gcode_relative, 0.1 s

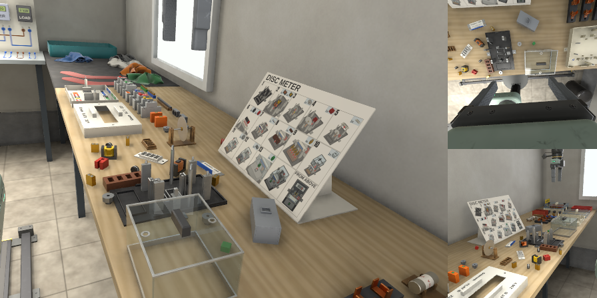R 437 -155 378, 0 0 -100, 0 -100 0, 110. Base. Camera 230 -646 414, 49 79 -38, 87 -49 10

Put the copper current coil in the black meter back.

M100 (base) 0.0 28.2 0.0
